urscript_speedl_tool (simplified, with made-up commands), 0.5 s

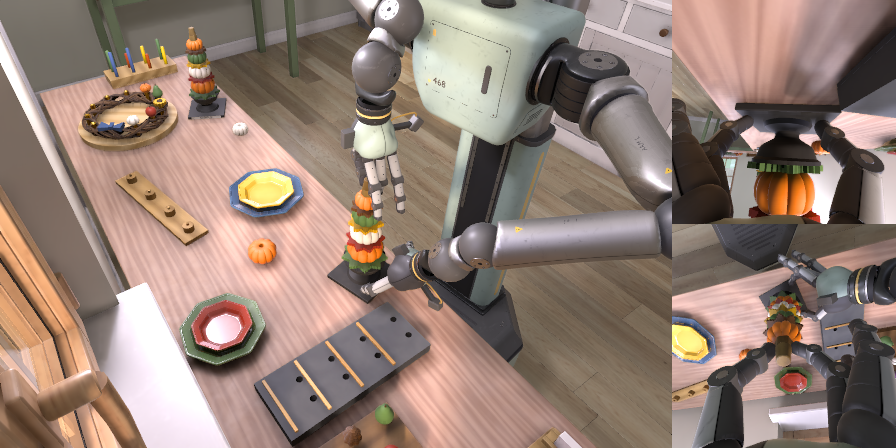R 57 578 730, -1 100 1, 43 1 -90, 15, tips 0 -18 145, 23 79 145, 0 15 146, -23 77 145. L 92 811 701, -44 76 48, -73 0 -68, 72, tips 0 46 145, 23 -102 129, 0 -44 147, -23 -103 129. Base. Camera 839, -1 68 73, 100 1 0

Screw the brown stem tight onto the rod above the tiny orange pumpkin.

right: speedl(in_tool([-0.002, 0.000, -0.006, 0.00, 0.00, 0.00]), a=5)
right: rq_move(220)
right: set_thumb([0.000, -0.041, 0.016])
right: set_index([0.000, 0.000, 0.000])
right: set_middle([0.000, 0.057, 0.027])
right: set_ring([0.000, 0.000, 0.000])
left: speedl(in_tool([-0.003, 0.001, -0.005, 0.00, 0.00, 0.00]), a=5)
left: rq_move(110)
left: set_thumb([0.000, 0.000, 0.000])
left: set_index([0.000, 0.000, 0.000])
left: set_middle([0.000, -0.002, 0.000])
left: set_ring([0.000, 0.000, 0.000])
set_base([0.000, 0.000, 0.000])
